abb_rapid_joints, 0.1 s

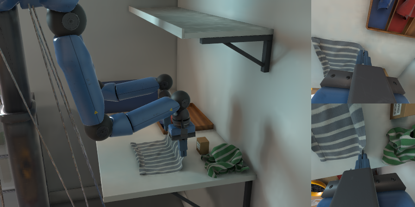R joints -8 5 99 -1 -100 -78, 476 -162 71, 6 -1 -100, 99 -8 7, 2. L joints -18 11 91 -1 -99 103, 496 82 70, 6 -1 -100, 99 -8 6, 3. Torso joints 746. Base. Camera 38 -1222 709, 28 90 -35, 95 -30 -1
T_ROB_R: MoveAbsJ [-8.2,5.0,99.1,-1.0,-100.5,-77.6], vmax, fine, tool0;
T_ROB_R: g_MoveTo 1.8;
T_ROB_L: MoveAbsJ [-18.2,10.9,91.5,-0.7,-99.1,103.4], vmax, fine, tool0;
T_ROB_L: g_MoveTo 2.6;
Set_torso [746.4];
Set_base [0.0,0.0,0.0];

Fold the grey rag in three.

T_ROB_R: MoveAbsJ [-9.0,1.2,103.9,-1.4,-100.0,-76.9], vmax, fine, tool0;
T_ROB_R: g_MoveTo 1.0;
T_ROB_L: MoveAbsJ [-19.2,7.0,96.9,-1.4,-98.7,104.6], vmax, fine, tool0;
T_ROB_L: g_MoveTo 0.0;
Set_base [0.0,-0.1,0.0];
